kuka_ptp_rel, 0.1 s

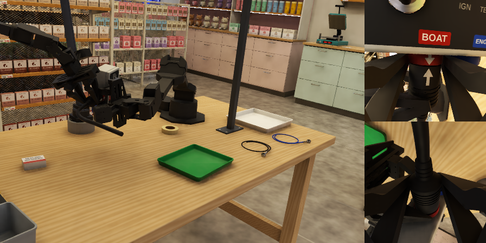R joints 65 -5 110 9 43 -65, 224 -72 181, 12 52 -84, -80 -45 -40, 33. L joints 54 56 44 84 112 -4, 204 -42 186, -97 -23 -3, 0 13 -99, 36. Camera 1154 -553 477, -69 65 -32, 66 75 8

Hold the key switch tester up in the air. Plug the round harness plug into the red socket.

R: PTP_REL {A1 -0.36, A2 -0.23, A3 0.80, A4 1.59, A5 -1.05, A6 -1.50}
R: GRIP(28.3)
L: PTP_REL {A1 0.06, A2 0.07, A3 0.00, A4 0.00, A5 0.00, A6 0.41}
L: GRIP(31.6)
